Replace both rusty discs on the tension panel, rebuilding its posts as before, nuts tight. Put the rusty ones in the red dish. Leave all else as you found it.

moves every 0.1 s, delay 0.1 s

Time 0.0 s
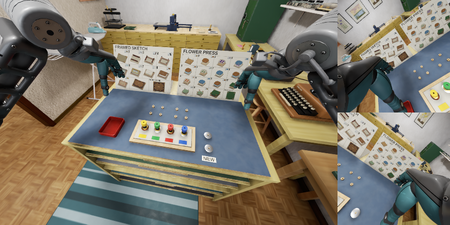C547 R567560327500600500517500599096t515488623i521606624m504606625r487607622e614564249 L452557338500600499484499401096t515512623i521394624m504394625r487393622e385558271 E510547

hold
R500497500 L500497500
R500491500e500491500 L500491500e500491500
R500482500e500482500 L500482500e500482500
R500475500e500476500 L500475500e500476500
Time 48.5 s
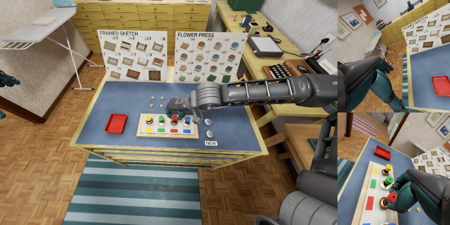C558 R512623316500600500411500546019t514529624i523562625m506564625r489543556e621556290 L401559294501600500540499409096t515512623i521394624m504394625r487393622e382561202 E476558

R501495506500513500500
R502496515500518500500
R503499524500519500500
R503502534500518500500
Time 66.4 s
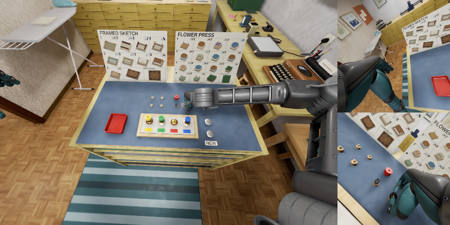C558 R532641345500600500486500599007t518531606i518561608m506544564r490542557e618563294 L401559294501600500540499409096t515512623i521394624m504394625r487393622e382561202 E476558

R500504500
hold
hold
Rt499501499i501496498
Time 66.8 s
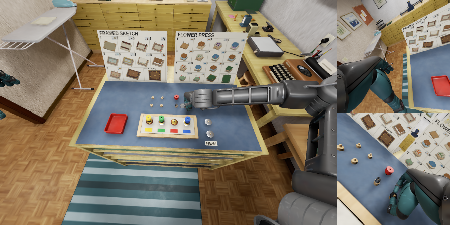C558 R532642345500600500486500599007t518531606i518561608m506544564r490542557e618563294 L401559294501600500540499409096t515512623i521394624m504394625r487393622e382561202 E476558

R500499500i500499500
R500498500t500499500i500501500
R500497500t500496500i499503500
R500493500t500494500i499506499
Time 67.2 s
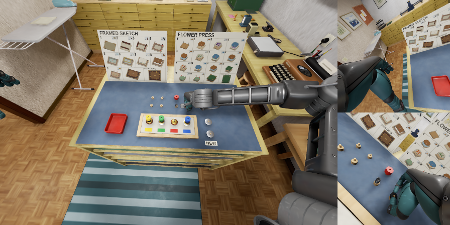C558 R532642345500600500486500599007t518531606i518562608m506544564r490542557e618563294 L401559294501600500540499409096t515512623i521394624m504394625r487393622e382561202 E476558

R500488500t499492500i499510499m500499504r500499504
R498483497m500500506r500499505
R495481493m500500506r500499506
R490481485m500500506r500499505
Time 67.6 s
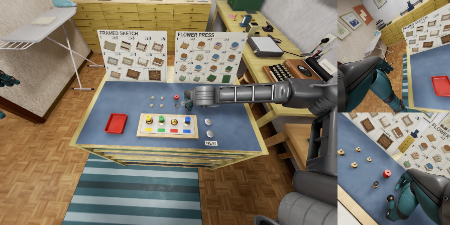C558 R531635343500600500486500599021t517522606i517572607m506544570r490541562e619561293 L401559294501600500540499409096t515512623i521394624m504394625r487393622e382561202 E476558

R485482478
R480485470e489488505
R477486466m500500501
R476489463
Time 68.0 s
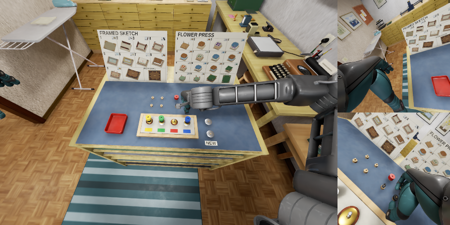C558 R523628332500600500486500599021t517522606i517572607m506543574r490540566e615557295 L401559294501600500540499409096t515512623i521394624m504394625r487393622e382561202 E476558

R476492463
R478496467
R482498474
R488501482
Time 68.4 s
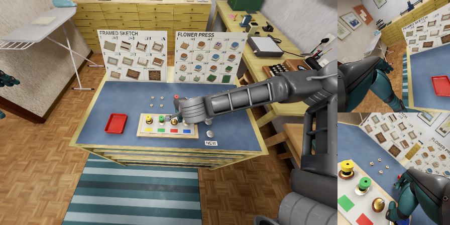C558 R515626320500600500486500599021t517522606i517572607m506543574r490540566e608555298 L401559294500600500540499409096t515512623i521394624m504394625r487393622e382561202 E476558

R493505489
R496511495
R499517499e494502503
R500519500e495504503
